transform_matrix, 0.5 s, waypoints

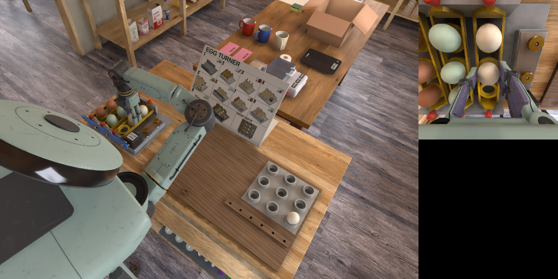R 481 408 65, 0 0 -100, 21 -98 0, 40. Base. Camera 144 -388 985, 44 41 -80, 73 -68 4
matrix: 0.979 0.206 0.004 0.481 0.206 -0.979 -0.001 0.408 0.004 0.002 -1.000 0.065; gripper: 0.040
base: 0.000 0.000 0.000

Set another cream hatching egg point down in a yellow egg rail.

matrix: 0.979 0.205 0.004 0.481 0.205 -0.979 -0.001 0.408 0.004 0.001 -1.000 0.059; gripper: 0.056
